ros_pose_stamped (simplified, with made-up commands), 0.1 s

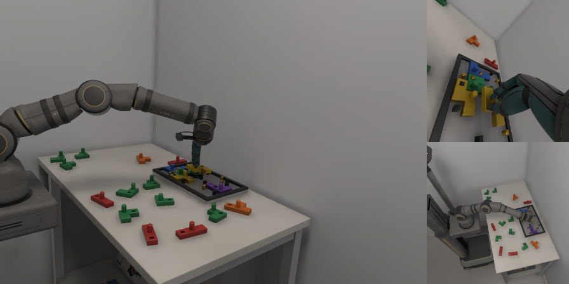R 620 -112 77, 5 6 -100, 56 82 8, 6, tips 13 31 105, 20 49 106, 5 50 106. Base. Camera -58 -972 435, 64 73 -25, 76 -64 7
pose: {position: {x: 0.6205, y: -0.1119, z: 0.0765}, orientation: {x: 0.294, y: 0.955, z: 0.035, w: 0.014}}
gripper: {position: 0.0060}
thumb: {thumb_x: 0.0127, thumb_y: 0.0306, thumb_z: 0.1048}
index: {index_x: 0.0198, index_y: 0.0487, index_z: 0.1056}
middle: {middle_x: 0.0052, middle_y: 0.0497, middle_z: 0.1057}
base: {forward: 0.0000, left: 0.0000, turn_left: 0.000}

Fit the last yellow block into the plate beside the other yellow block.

pose: {position: {x: 0.6202, y: -0.1124, z: 0.0749}, orientation: {x: 0.292, y: 0.956, z: 0.034, w: 0.019}}
gripper: {position: 0.0000}
thumb: {thumb_x: 0.0131, thumb_y: 0.0378, thumb_z: 0.1027}
index: {index_x: 0.0191, index_y: 0.0448, index_z: 0.1044}
middle: {middle_x: 0.0051, middle_y: 0.0459, middle_z: 0.1042}
